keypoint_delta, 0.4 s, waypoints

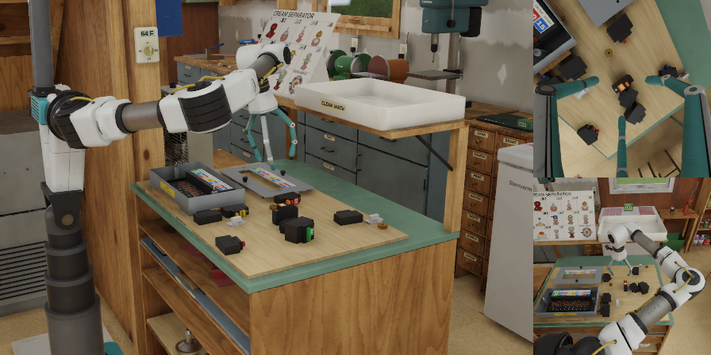R 16 488 1741, 19 98 8, 80 -11 -58, 95, tips 0 -53 200, 47 27 200, -47 27 200. Base. Camera 1558, 0 30 95, 100 1 0

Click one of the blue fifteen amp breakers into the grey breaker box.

R563544479617467542438516478t500507500i491496500m509496500 B500500500
